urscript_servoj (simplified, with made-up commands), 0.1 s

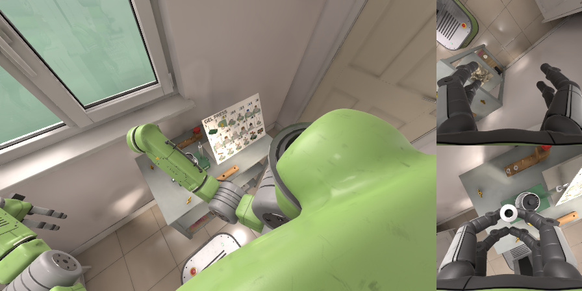R joints -22 -16 70 69 112 135 -101, 529 -93 273, 35 -16 -92, -41 -91 1, 14, tips 18 -15 145, 18 15 145, -18 6 143, -18 -7 143. L joints 20 16 55 45 115 154 -39, 558 375 257, 0 0 -100, 69 73 0, 107, tips 18 62 147, 18 -61 147, -18 -62 147, -18 62 146. Torso joints 773. Base. Camera 92 -44 851, 47 -36 -81, -61 -79 0
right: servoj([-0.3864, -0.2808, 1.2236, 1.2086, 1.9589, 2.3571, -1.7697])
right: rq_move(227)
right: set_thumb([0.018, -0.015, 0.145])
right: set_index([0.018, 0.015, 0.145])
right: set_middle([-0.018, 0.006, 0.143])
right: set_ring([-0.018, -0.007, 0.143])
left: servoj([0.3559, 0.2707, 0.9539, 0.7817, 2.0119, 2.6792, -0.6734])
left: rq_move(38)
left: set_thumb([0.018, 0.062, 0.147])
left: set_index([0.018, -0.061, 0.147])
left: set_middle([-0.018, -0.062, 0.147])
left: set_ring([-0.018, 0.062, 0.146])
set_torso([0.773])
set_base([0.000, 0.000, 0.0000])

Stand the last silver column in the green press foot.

right: servoj([-0.3875, -0.2790, 1.1977, 1.2188, 1.9749, 2.3342, -1.7486])
right: rq_move(255)
right: set_thumb([0.018, -0.007, 0.143])
right: set_index([0.018, 0.004, 0.141])
right: set_middle([-0.018, 0.003, 0.141])
right: set_ring([-0.018, -0.004, 0.141])
left: rq_move(37)
left: set_thumb([0.018, 0.063, 0.147])
left: set_index([0.018, -0.062, 0.147])
